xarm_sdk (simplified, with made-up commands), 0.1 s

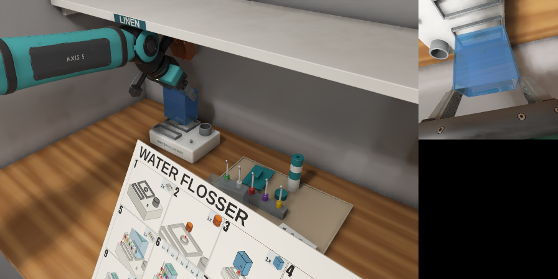R 747 51 1014, 63 0 -78, 0 100 0, 85. Camera 92 -566 1456, 65 51 -56, 62 -79 0
arm.set_servo_cartesian([746.8, 51.3, 1013.8, -179.8, 38.8, -179.9])
arm.set_gripper_position(656)

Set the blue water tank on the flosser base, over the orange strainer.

arm.set_servo_cartesian([747.8, 49.4, 1010.6, -179.1, 40.1, -179.0])
arm.set_gripper_position(634)
